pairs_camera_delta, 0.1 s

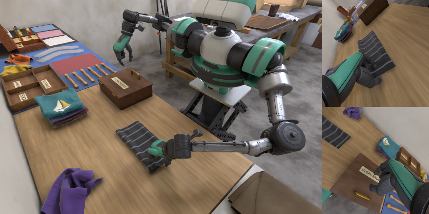R -185 -245 974, 15 69 71, -75 55 -37, 20, tips 15 23 124, 15 71 125, 7 44 74, -10 40 66, -21 39 60. L 6 213 730, -1 78 63, 65 48 -59, 20, tips 15 -23 125, 16 -71 125, 6 -43 74, -10 -41 66, -21 -39 60. Base. Camera 641, 0 -78 -63

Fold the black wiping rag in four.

R: grip=-1 thumb thumb_x=+0 thumb_y=+0 thumb_z=+0 index index_x=+0 index_y=+0 index_z=+0 middle middle_x=+0 middle_y=+0 middle_z=+0 little little_x=-1 little_y=+0 little_z=+0 | L: position x=+0 y=+3 z=+2 grip=-1 thumb thumb_x=+0 thumb_y=+0 thumb_z=+0 index index_x=+0 index_y=+0 index_z=+0 middle middle_x=+0 middle_y=+0 middle_z=+0 ring ring_x=+0 ring_y=+0 ring_z=+0 little little_x=+0 little_y=-1 little_z=+0 | base forward=+0 left=+0 turn_left=+0.0
